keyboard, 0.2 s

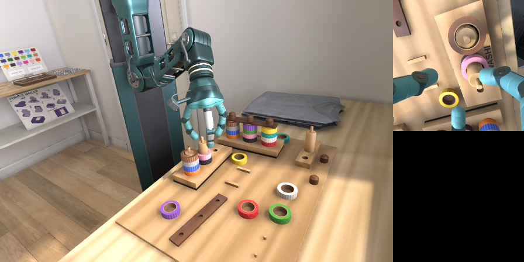R 0 312 582, 1 100 0, -13 0 99, 56, tips 0 -36 152, 32 18 152, -31 18 152. Base. Camera 436, -4 45 89, 100 10 0

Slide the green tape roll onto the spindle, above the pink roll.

> d25 f5 s31 e4
